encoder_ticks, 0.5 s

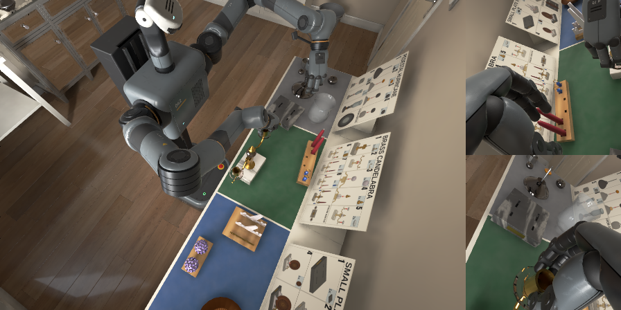R joints 109 49 -102 129 72 -32 43, 411 106 187, 0 -4 -100, 32 95 -4, 24, tips 16 26 123, 25 66 124, 6 66 125, -13 40 67. L joints 77 107 -61 118 128 -63 -32, 499 298 323, 3 5 -100, -50 86 3, 39, tips 17 -19 124, 26 -74 125, 6 -75 125, -13 -40 66. Torso joints 600. Base. Camera 539 -428 996, -21 40 -89, 88 47 0
3283,2602,884,3517,2866,1685,2538,24,16,26,123,25,66,124,6,66,125,-13,40,67,2925,3260,1357,3385,3505,1326,1684,39,17,-19,124,26,-74,125,6,-75,125,-13,-40,66,600,0,0,2048

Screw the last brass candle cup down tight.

3227,2510,950,3557,2650,1277,3190,4,17,38,121,24,59,123,6,60,122,-13,40,61,2927,3258,1358,3386,3503,1324,1689,39,17,-19,124,26,-74,125,6,-74,125,-13,-40,66,600,0,0,2048
